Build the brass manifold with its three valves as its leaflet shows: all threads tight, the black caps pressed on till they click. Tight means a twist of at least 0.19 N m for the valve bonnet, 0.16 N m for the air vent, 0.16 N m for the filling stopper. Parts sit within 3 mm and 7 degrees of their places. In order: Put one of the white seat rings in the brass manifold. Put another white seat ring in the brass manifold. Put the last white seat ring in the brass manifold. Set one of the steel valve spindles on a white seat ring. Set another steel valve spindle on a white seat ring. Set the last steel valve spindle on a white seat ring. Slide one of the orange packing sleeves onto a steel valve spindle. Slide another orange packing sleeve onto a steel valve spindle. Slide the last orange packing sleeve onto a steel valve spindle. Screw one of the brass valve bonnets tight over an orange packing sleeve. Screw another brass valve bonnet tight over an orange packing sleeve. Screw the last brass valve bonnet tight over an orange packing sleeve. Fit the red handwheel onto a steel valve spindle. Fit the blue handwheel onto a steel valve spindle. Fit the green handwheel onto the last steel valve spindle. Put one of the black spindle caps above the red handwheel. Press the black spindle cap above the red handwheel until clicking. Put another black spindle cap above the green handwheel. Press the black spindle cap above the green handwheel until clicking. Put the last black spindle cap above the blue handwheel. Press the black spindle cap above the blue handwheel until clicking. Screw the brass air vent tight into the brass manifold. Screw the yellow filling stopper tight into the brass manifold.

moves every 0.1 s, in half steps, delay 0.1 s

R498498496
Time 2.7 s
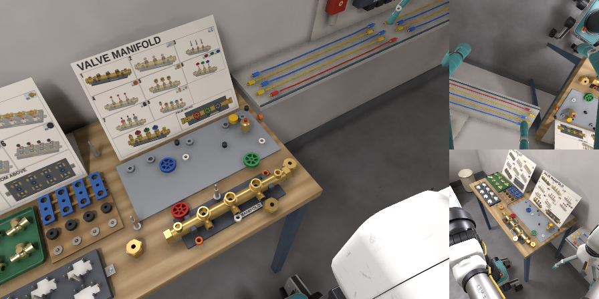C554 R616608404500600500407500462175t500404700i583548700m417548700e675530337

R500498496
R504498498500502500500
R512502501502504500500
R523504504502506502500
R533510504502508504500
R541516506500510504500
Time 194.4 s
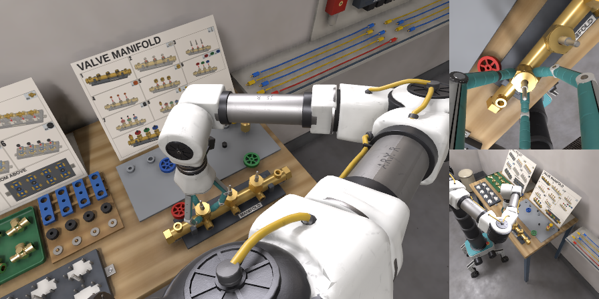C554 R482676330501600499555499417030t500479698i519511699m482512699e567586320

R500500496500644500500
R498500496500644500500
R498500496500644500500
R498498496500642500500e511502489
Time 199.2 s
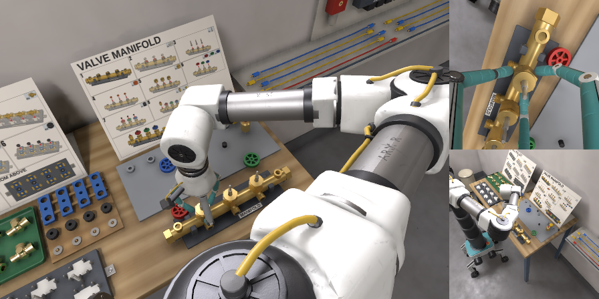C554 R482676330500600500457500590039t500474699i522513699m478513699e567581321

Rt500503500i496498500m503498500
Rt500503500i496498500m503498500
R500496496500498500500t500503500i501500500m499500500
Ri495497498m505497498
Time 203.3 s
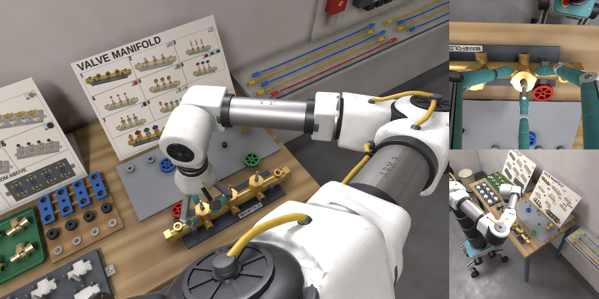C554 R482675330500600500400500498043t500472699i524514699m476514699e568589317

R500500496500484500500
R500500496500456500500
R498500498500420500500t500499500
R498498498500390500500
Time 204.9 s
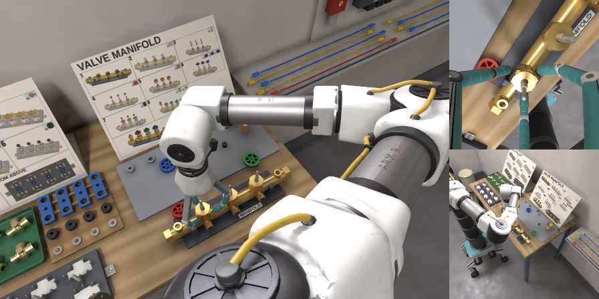C554 R482676330500600500566500425047t500470700i525515699m474515699e567585319

R498498498500360500500
R500498498500360500500
R498498498500360500500e504484502
R498496498500360500500
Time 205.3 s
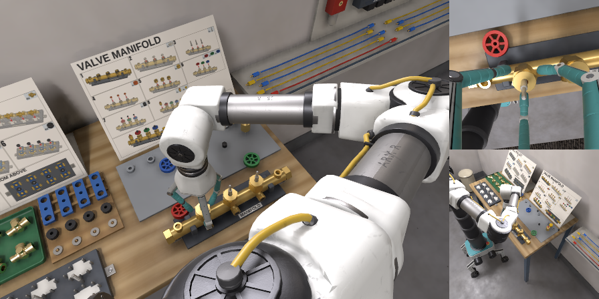C554 R482676330500600500600500491047t500470700i525515699m474515699e567584320

R498498496500360500500
R498498496500360500500
R500498496500360500500
R500498496500362500500
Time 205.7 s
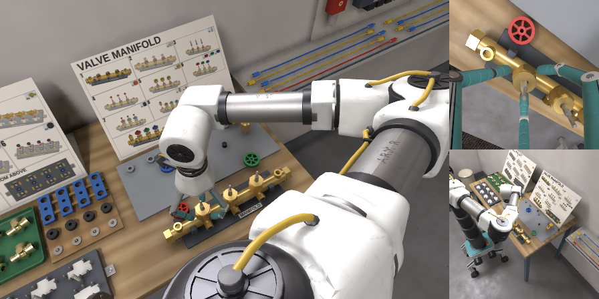C554 R482676330500600500578500563047t500470700i525515699m474515699e567582321

R500498498500362500500
R500498498500360500500
R498498498500360500500e502484502
R498498496500374500500t500505500i496497500m504498500
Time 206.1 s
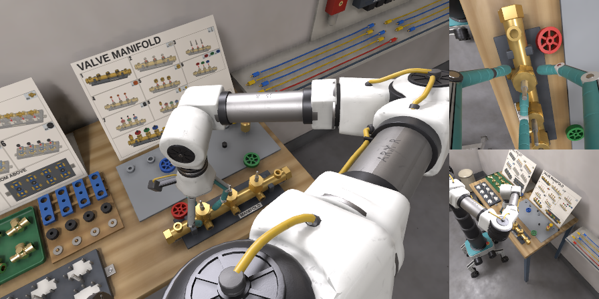C554 R482676330500600500512500599047t500470700i525515699m474515699e567582321

R498496496500398500500
R500496496500430500500t500505500i496497500
R500498498500460500500t500505500i496498500m503498500
Rt500505500i496498500m503498500
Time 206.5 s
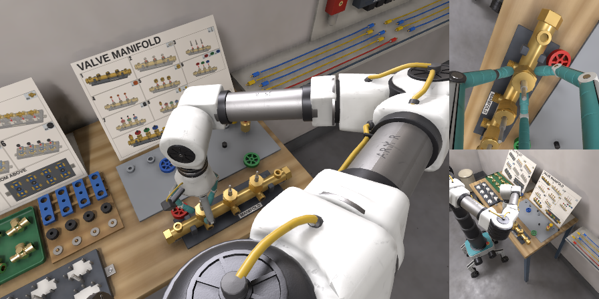C554 R481676330500600500453500588037t500475699i522512699m478513699e567580322

Rt500501500i496498500m504498500
R498498498t500504499i494497499m505497499
Rt500513496i485491495m515492495
R500498496500508500500t500521493i476486490m524487491
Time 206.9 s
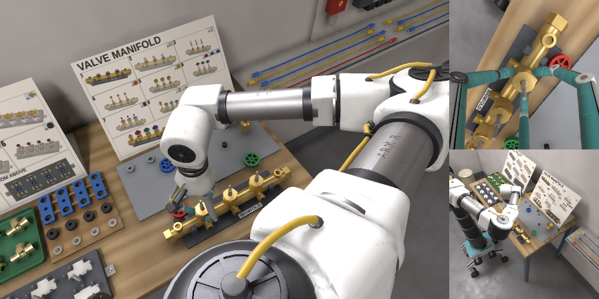C554 R482676330500600500446500584033t500477700i519511700m480512699e567580322

R500498496500546500500t500522492i475485489m525486490
R498498498500588500500t500520493
R498496498500622500500m524485490
R498496498500638500500i474485489
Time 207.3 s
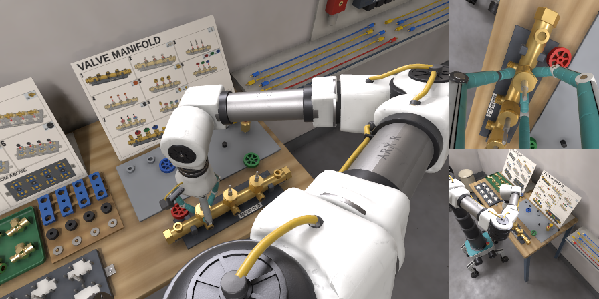C554 R482676330500600500471500596030t500479699i519510699m481512699e567580321

R498496498500644500500
R498496496500646500500e507502493
R500496496500646500500
R500496496500646500500
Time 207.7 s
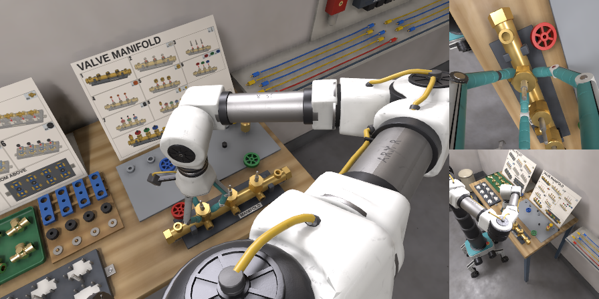C554 R482676330500600500547500588030t500479699i519510699m481512699e567582321

R500496496500646500500
R500496496500648500500
R500496496500648500500
R500496496500646500500i474486489m523484490
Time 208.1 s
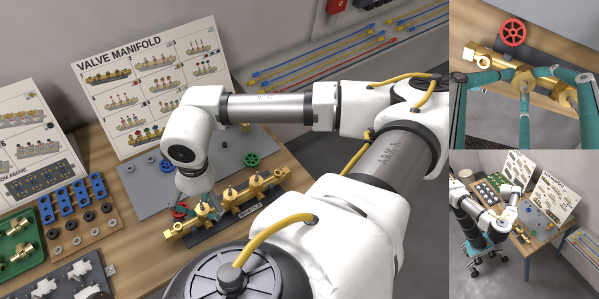C554 R482676330500600500596500527030t500479699i519510699m481512699e567583320

R500496496500646500500e505502493
R498496496500646500500
R498496496500646500500
R497496494500646500500
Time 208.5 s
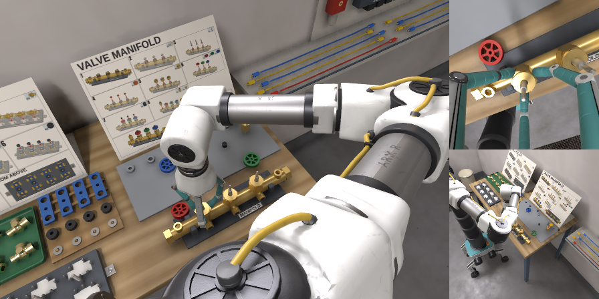C554 R482676330500600500586500449030t500479699i519510699m481511699e567584319

R497496494500646500500
R497496494500648500500
R497496494500648500500e505502493
R498496496500646500500
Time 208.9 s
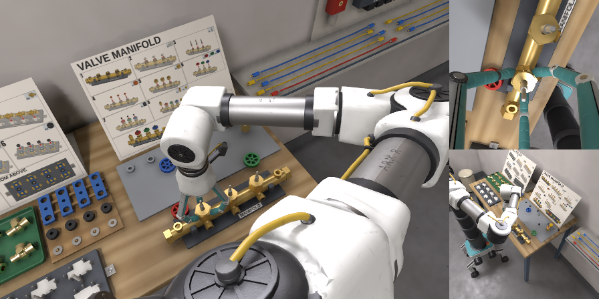C554 R482676330500600500523500403030t500479699i519510699m481511699e568586319

R498496496500646500500
R498496496500646500500
R498494496500646500500
R498494496500646500500
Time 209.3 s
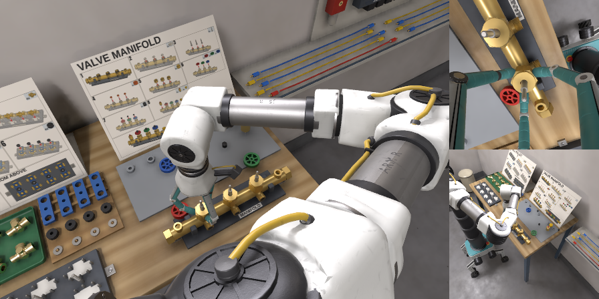C554 R482676330500600500446500416030t500479699i518510699m481511699e568587318

R498494496500648500500
R498494496502640500500t500515496i480490493m518488494e505504491
R498494496502604500500t500505499i493496498m506496498
R498496496500562500500t500499500i501500500m500501500
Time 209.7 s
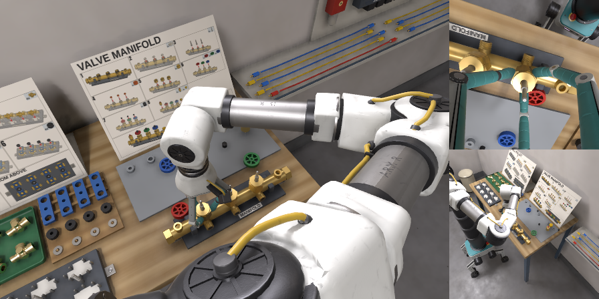C554 R482676330500600500402500479031t500478699i518510699m480511699e568590317

R498496498500528500500t500499500m499501500
Rt500499500i501501500m499501500
Rt500499500i501502500m498501500
Rt500495500i505504500m496502500
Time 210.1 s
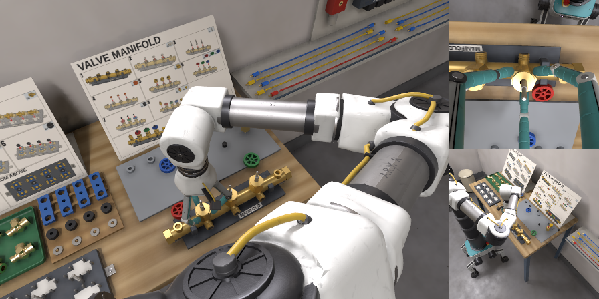C554 R482676330500600500400500498036t500476699i521511700m479513699e568590317

Rt500494500
Rt500496500m497501500
Rt500499500
R500498496500494500500
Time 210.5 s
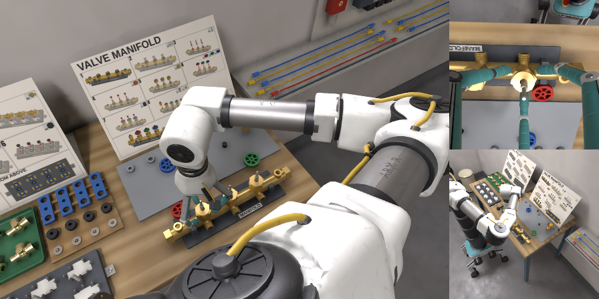C554 R482676330500600500400500498046t500470699i525515700m475515699e568590317

R500500496500484500500
R500500496500456500500
R498500498500418500500
R498498498500386500500
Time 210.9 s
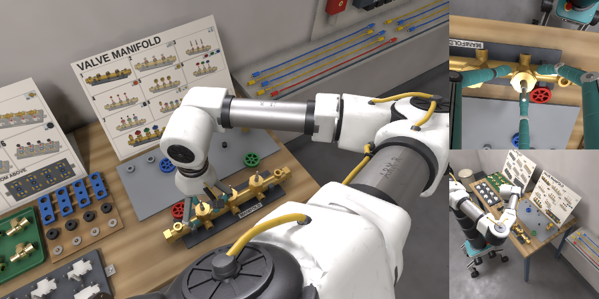C554 R482676330500600500401500484046t500470699i526515700m474515699e568590317

R498498498500368500500e502482504
R498496496500360500500
R500496498502358500500
R500498496500358500500
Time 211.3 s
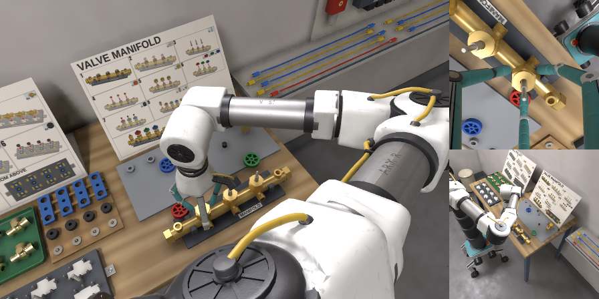C554 R482676330500600500435500424046t500470699i526515700m474515699e568588318

R500498496500358500500
R498498496500356500500
R498498498500356500500
R498498498500356500500e504486502
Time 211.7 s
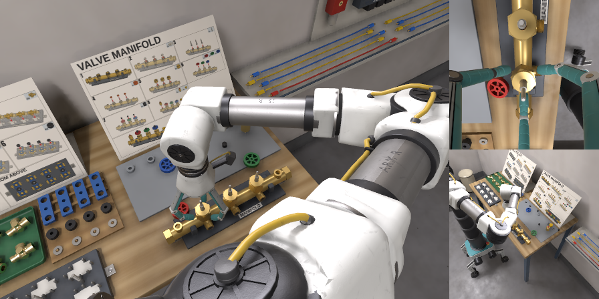C554 R482676330500600500508500400046t500470699i526515700m474515699e568587318

R498498496500356500500
R498496496500356500500
R500498496500356500500
R500498498500358500500
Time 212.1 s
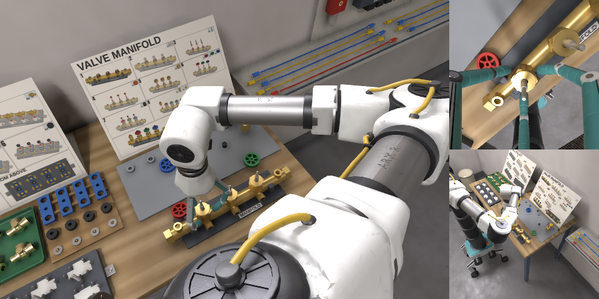C554 R482676330500600500577500436046t500470699i526515700m474515699e567585319

R500498498500358500500e506486499
R500498498500358500500
R498496498500356500500
R498498496500356500500
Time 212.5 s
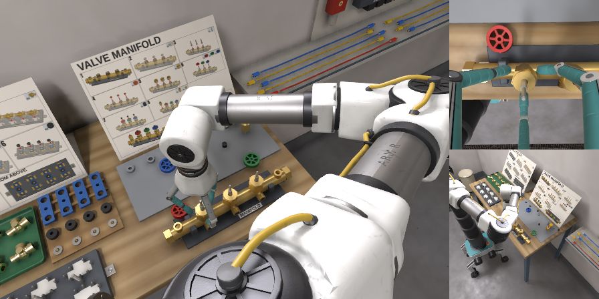C554 R482676330500600500600500509046t500470699i526515700m474515699e567584320

R498498496500356502500
R498498496500370502500t500505500i495497500m504498500e506482499
R500498498500396500500
R500496498500428500500t500505500i495497500m504498500
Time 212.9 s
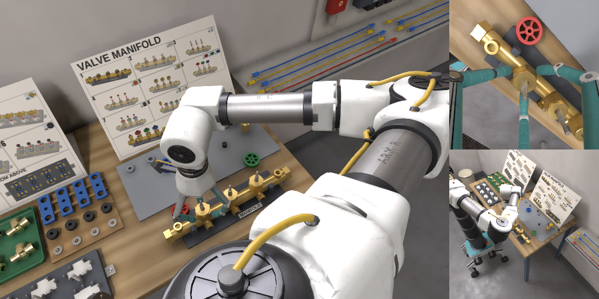C554 R482676330500600500566500575041t500473699i523513700m476513699e567583320

Rt500505500i495497500m504498500
R498498496i495497500m504498500
Rt500499500i500500499m504498500
Rt500507498i490494496m509495497
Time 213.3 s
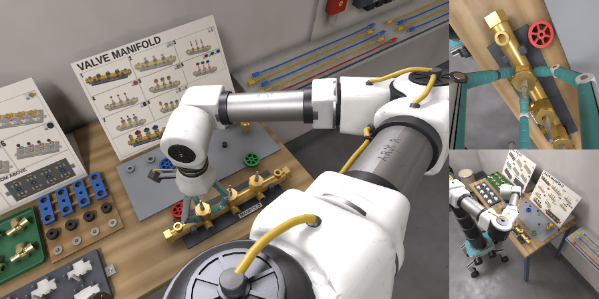C554 R482676330500600500547500588034t500477700i520512700m479512700e567581321

Rt500515495i480488492m518490493
R498498496500506500500m518490493
R498496496500544500500
R498496498500586500500m517489494
R498496498500620500500
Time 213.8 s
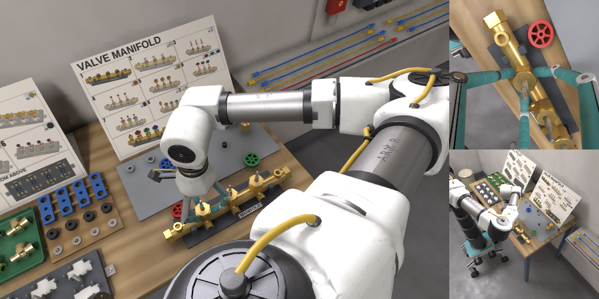C554 R482676330500600500551500586031t500479698i519511699m481512699e567582321

R498496498500636500500
R500496496500642500500
R500496496500644500500
R500496496500646500500
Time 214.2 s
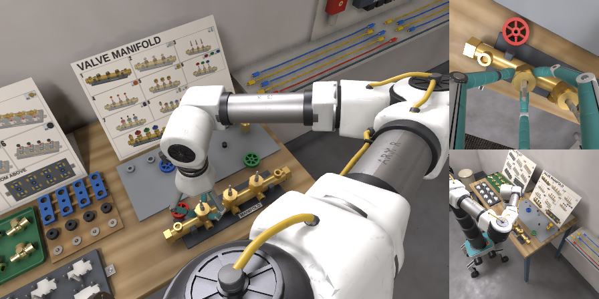C554 R482676330500600500594500533031t500479698i519511699m481512699e567583320

R500496496500646498500i480490493e505504493
R498496496500644498500
R498496496500644498500t500515496i477489492m519488493
R498496496502644500500t500513496i479490493m517490494
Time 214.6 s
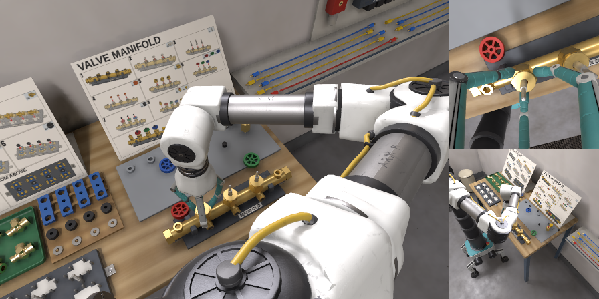C554 R482676330500600500590500456031t500478699i519511699m481511699e567585319

R500496496502644500500t500514496i478490492m518489493
R500496496502644500500t500516495i476488491m521487492e507504491
R498496496500646500500t500513496i480490493m517490494
R498496496500646500500t500515496i477489492m520488493
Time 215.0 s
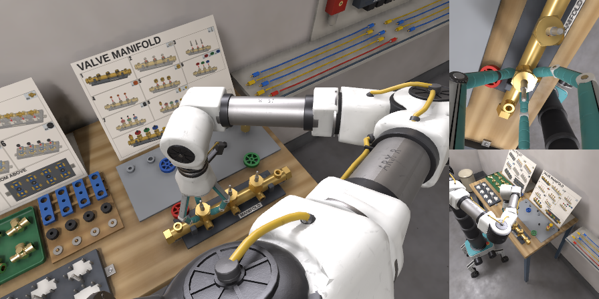C554 R482676330500600500532500405031t500478699i519511699m481511699e568586319

R498496496500638500500t500513496i480491493m517490494
R498496496500600500500t500514496i477491493m517488494
R500496496500558500500t500517495i473492491m518485492
Rt500519494i468492489m518482491
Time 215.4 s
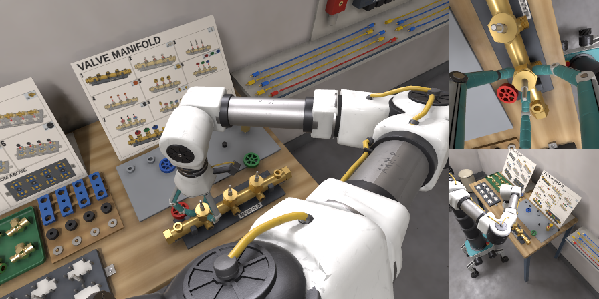C554 R481676330500600500460500408032t500478699i522508699m484513699e568588318

Rt500520494i466493488m518480491
Ri466494489m518479491
hold
R499496494500506500500
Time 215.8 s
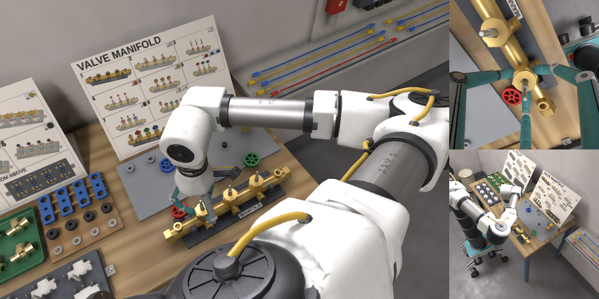C554 R481676330500600500451500413031t500478699i522508699m484513699e568588318

R499496494500514500500i466494489m518479491
R499496494500518500500e506490497
Ri466495488m517478491
R499496494500510500500t500510497i483496495m509489496
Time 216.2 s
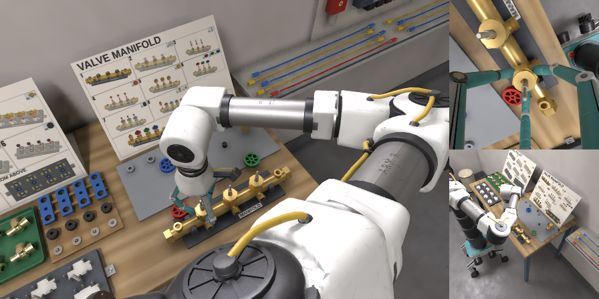C554 R481676330500600500447500415031t500478699i521508700m484513699e568588318

R499496494500508500500t500501500i499500500m500499500
R501496494500508500500t500499500i500501500m499500500
Rt500499500i500502500m498500500
R502490496t500499500i501503500m498500500
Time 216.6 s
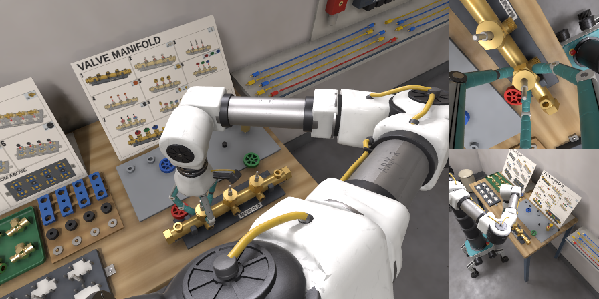C554 R481676330500600500443500418035t500476699i524508700m483514699e568588318

R500476496t500499500i502502500m498500500
R496456498498502498500t500496500i504504500m493502500
R492434503494506499500t500495500i502504500m493501500
R481432510489512495500t500494500i502504500m494501500
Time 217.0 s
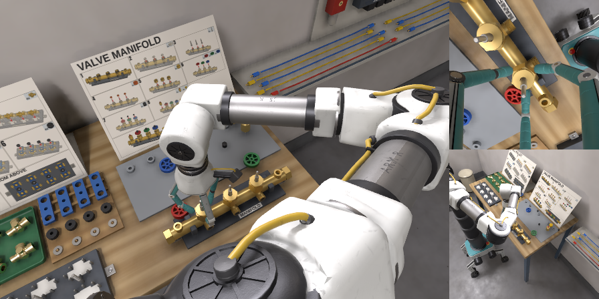C554 R482673330500600500442500419041t500473699i525511700m479515699e568587318

R466450522483516494500t500498500i501503500
R447488532479520492500
R430528542477520491500m499500500
R424558543477520491500
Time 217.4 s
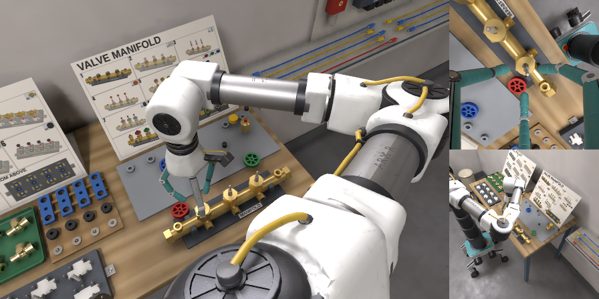C554 R478665332502600492435495424050t500468699i527516700m473516699e563587323

R426576538479520490500
R443576527485516492500
R463564514
R484544502
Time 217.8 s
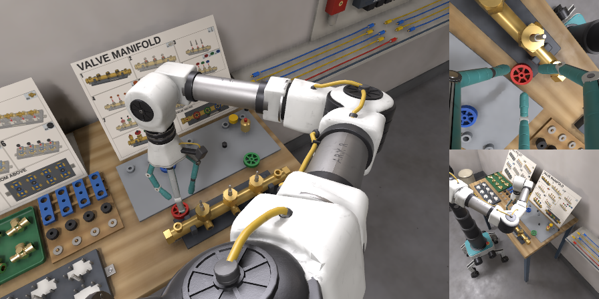C554 R467676338506598479427490432051t500468699i527516700m473516699e547597330

R496524496
hold
hold
hold
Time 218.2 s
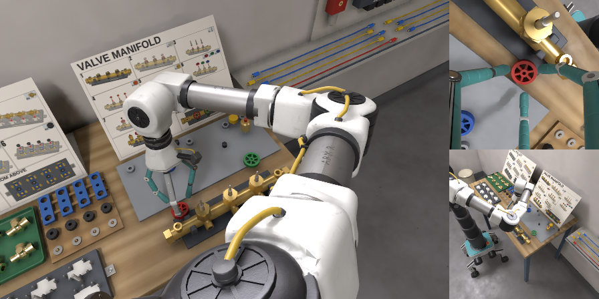C554 R465682339506597478426490434051t500468699i527516700m473516699e545600330

hold
R497510494
R499520492500500498500
R499528490
R499528490t500503500i497498500m502499500
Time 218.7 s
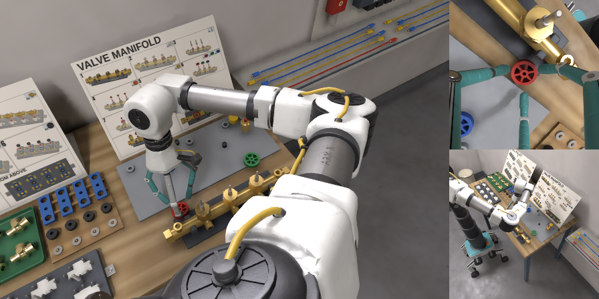C554 R465683338507597478426490434051t500468699i527516700m473516699e544600330

R499522492t500505500i495497500m504498500
R499514494t500505500i495497500
Rt500505500i495497500m504498500
Rt500499500i499500500m504497500
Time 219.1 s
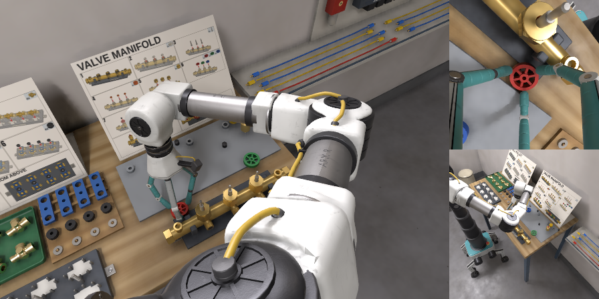C554 R465687337507597478426490434043t500472699i524514700m476514699e544602330

Rt500505499i493496498m506496499
Rt500510497i486492495m512493496
Rt500508498i490494497m508496498
Rm507496498
Ri492496499m506496499
Rt500508498i491495498m507495498
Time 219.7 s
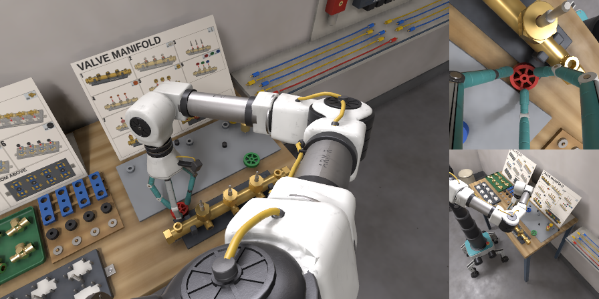C554 R465687337507597478426490434036t500474699i520512698m480512698e544602330

Rt500509498i489494497m509494497
Rt500510498i488493497m510494497
R500494498t500510497i487492496m512493496
R498478500t500511498i485491496m513492496
R497450506t500510497i484491495m514491495
R496416515502496502500t500507498i487493496m511493496e510460513
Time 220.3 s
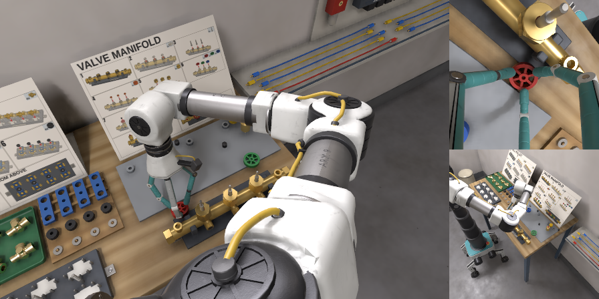C554 R465686338507597477426490434033t500477698i520511699m480512698e544602330

R503388512507490505500t500505499i490495497m509495498
R520372498513478509500
R544374477517470510500
R569384454521464512500m509495497
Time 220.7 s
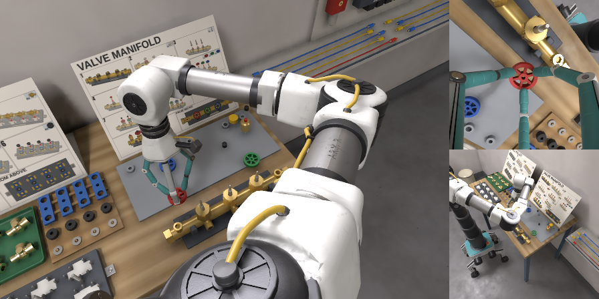C554 R466669340505598482431491428033t500477698i520511699m480511699e547595331

R578406441523462511500
R578430439523462509500
R561460449519468508500t500508498i488493496m512494496
R540492465t500506499i489494497m510495497
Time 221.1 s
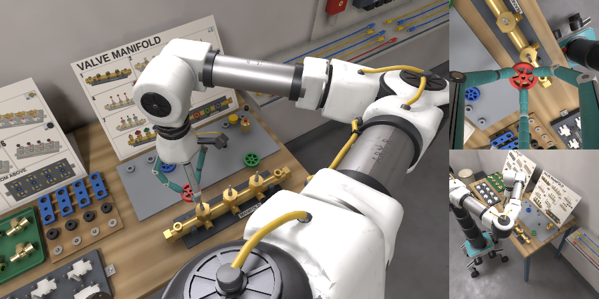C554 R478655333501600496447497415033t500477698i520511699m480511699e562584324

R520510480506490501500i490495497m509495497
R507512491502496500500
hold
hold
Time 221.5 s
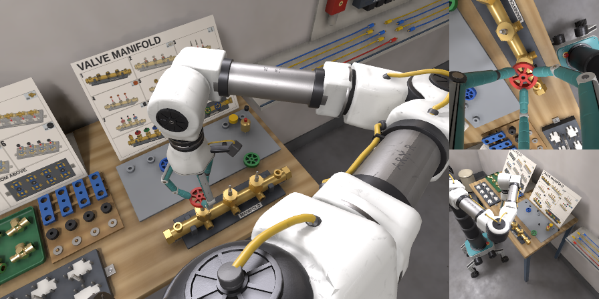C554 R481656330500600500453500412033t500477699i520511699m480511699e569581319

hold
R500506496
R497514494
R497518494
R498520496
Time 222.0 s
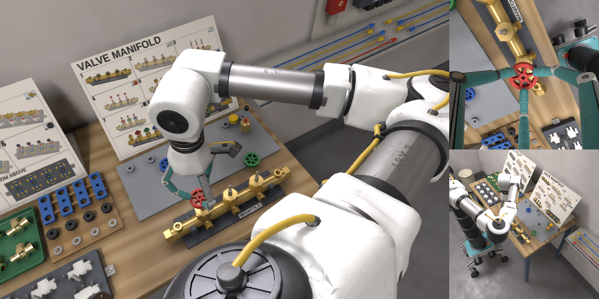C554 R482657330500600500453500412033t500477699i520511699m480511699e569581319

R500524498
R500528498
R500528496
R498522496
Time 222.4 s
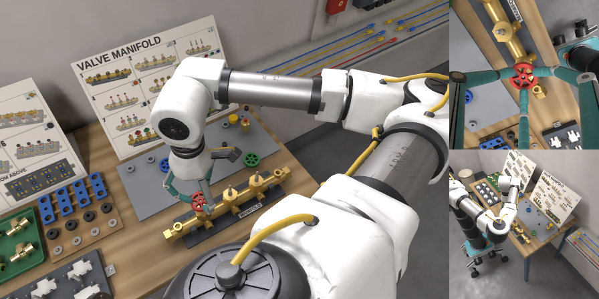C554 R482661329500600500453500412033t500477699i520511699m480511699e569583319

R498514496
hold
hold
hold
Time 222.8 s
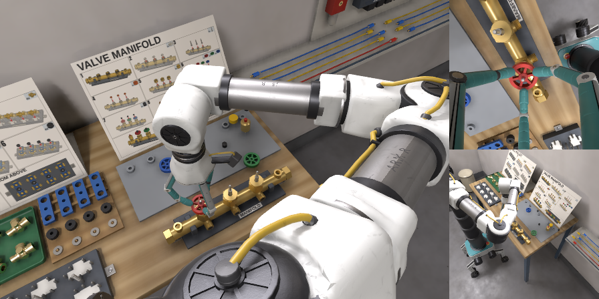C554 R481664329500600500453500412033t500477699i520511699m480511699e569584318

R500500498500502500500t500505498i491496497m508496497
R500500498500504500500t500498500i499500499m501500499
Rt500490501i508505501m493505501
R498496498t500488501i511507501m490506501
R498484498t500488501i512508501m489507501
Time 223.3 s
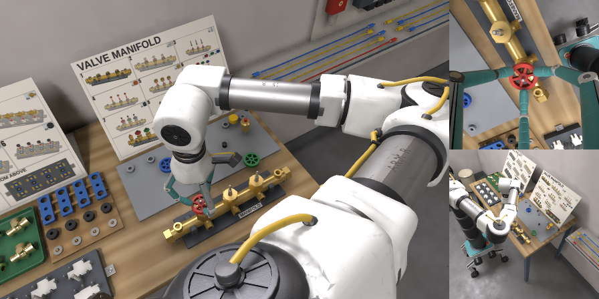C554 R482664330500600500452500412042t500471699i523513699m477514699e569584318

R496470500t500495500i505504500m495503500
R487454511t500499500i501501500
R477448529
R460468555
